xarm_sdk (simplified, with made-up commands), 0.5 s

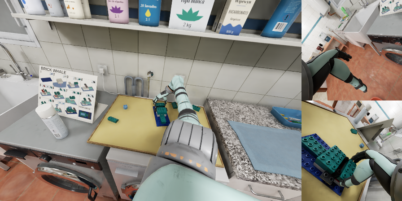R 230 -698 911, -1 1 -100, 86 51 0, 59, tips 13 1 105, 20 72 105, 5 73 105. L 540 148 1095, 0 0 -100, -100 0 0, 81, tips 13 10 103, 18 -89 104, 3 -90 105. Base. Head -66 36. Camera 68 -81 1432, 28 -74 -61, -91 -41 7
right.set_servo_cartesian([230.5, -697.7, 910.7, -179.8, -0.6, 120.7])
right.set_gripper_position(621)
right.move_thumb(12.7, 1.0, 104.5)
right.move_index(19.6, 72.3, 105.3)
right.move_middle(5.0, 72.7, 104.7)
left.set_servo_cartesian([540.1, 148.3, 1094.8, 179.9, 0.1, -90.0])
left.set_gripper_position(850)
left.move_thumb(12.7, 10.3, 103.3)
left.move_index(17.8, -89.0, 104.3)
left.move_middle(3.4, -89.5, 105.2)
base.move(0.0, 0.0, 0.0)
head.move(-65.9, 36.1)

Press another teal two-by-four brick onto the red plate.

right.set_servo_cartesian([231.7, -697.5, 912.6, -179.8, -0.6, 120.7])
right.set_gripper_position(690)
right.move_thumb(12.6, -2.6, 104.2)
right.move_index(19.8, 76.3, 105.3)
right.move_middle(5.0, 76.5, 104.8)
left.set_servo_cartesian([540.6, 148.1, 1094.7, 179.9, 0.0, -90.0])
